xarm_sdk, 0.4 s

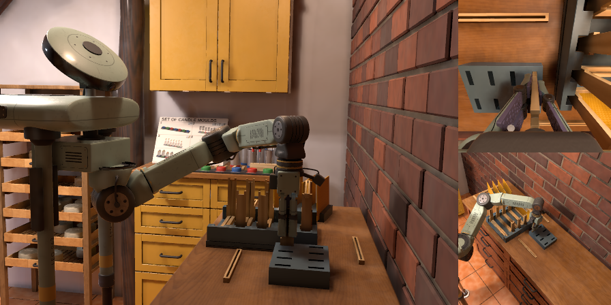R 750 -34 83, 0 0 -100, -17 99 0, 9. Base. Camera 1000 -1175 411, -33 93 -12, 94 34 2
arm.set_servo_cartesian([750.5, -33.8, 82.6, 180.0, 0.1, -170.3])
arm.set_gripper_position(63)
base.move(0.0, 0.0, 0.0)

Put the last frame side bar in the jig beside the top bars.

arm.set_servo_cartesian([750.5, -33.8, 93.6, 180.0, 0.1, -170.4])
arm.set_gripper_position(0)
base.move(0.1, 0.0, 0.0)
